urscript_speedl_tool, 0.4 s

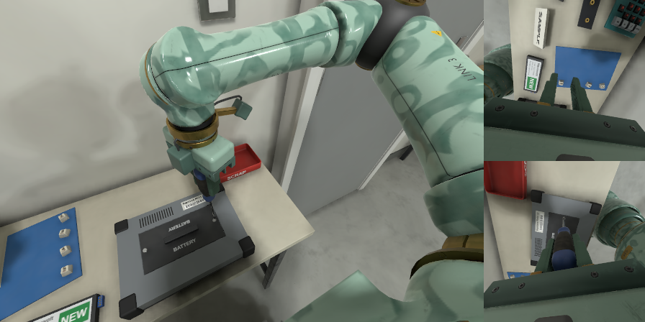R -68 303 225, -1 100 1, 77 1 -64, 29. L -478 334 70, 0 100 1, -45 -1 89, 24. Base. Camera 504, 0 73 68, 100 0 0

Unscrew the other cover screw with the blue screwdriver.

speedl(in_tool([0.001, 0.004, 0.000, -0.02, 0.01, -2.14]), a=5) # right
rq_move(254) # right
speedl(in_tool([0.000, 0.000, 0.000, 0.00, 0.00, 0.00]), a=5) # left
rq_move(198) # left
set_base([0.000, 0.000, 0.000])
